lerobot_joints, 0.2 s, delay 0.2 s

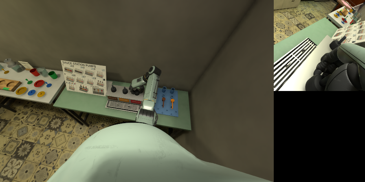R joints 21 31 67 37 -102 -92, 628 -87 140, -1 0 -100, 21 98 0, 39, tips 18 27 148, 31 85 150, 8 86 150, -13 49 72. Torso joints 736. Base. Head -8 56. Camera 101 -10 945, 55 -8 -83, -14 -99 0
{"j1.pos": 21.2, "j2.pos": 30.6, "j3.pos": 67.4, "j4.pos": 37.2, "j5.pos": -102.3, "j6.pos": -92.3, "grip.pos": 34, "thumb_x.pos": 18.2, "thumb_y.pos": 27.1, "thumb_z.pos": 148.3, "index_x.pos": 31.2, "index_y.pos": 85.0, "index_z.pos": 149.8, "middle_x.pos": 8.2, "middle_y.pos": 85.7, "middle_z.pos": 149.8, "ring_x.pos": -13.4, "ring_y.pos": 48.7, "ring_z.pos": 72.3, "t1.pos": 736.5, "forward.pos": 0.0, "left.pos": 0.0, "turn_left.pos": 0.0, "pan.pos": -8.1, "tilt.pos": 56.0}

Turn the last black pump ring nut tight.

{"j1.pos": 21.1, "j2.pos": 17.5, "j3.pos": 88.2, "j4.pos": 31.8, "j5.pos": -85.9, "j6.pos": -57.4, "grip.pos": 21, "thumb_x.pos": 20.6, "thumb_y.pos": 37.8, "thumb_z.pos": 146.7, "index_x.pos": 30.3, "index_y.pos": 79.0, "index_z.pos": 149.2, "middle_x.pos": 8.3, "middle_y.pos": 79.7, "middle_z.pos": 148.8, "ring_x.pos": -13.4, "ring_y.pos": 50.3, "ring_z.pos": 68.2, "t1.pos": 736.6, "forward.pos": 0.1, "left.pos": 0.0, "turn_left.pos": 0.0, "pan.pos": -8.1, "tilt.pos": 56.0}
